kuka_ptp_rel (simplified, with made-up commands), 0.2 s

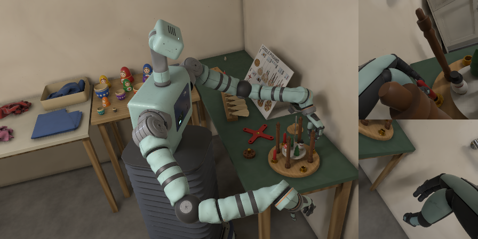R joints 45 50 -28 80 96 -77 -2, 574 -273 942, -1 0 -100, 72 70 0, 35, tips 12 15 104, 18 63 106, 4 63 105. L joints 48 33 -22 63 88 -72 4, 616 195 903, -9 -24 -97, -85 52 -5, 3, tips 14 -28 105, 14 -49 106, 6 -38 53. Torso joints 297. Base. Camera 549 -1029 1897, -35 74 -57, 93 32 -16

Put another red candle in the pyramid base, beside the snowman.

R: GRIP(35.1)
L: PTP_REL {A1 0.29, A2 -0.31, A3 -0.33, A4 -0.73, A5 -0.51, A6 0.19, A7 -0.54}
L: GRIP(0.0)
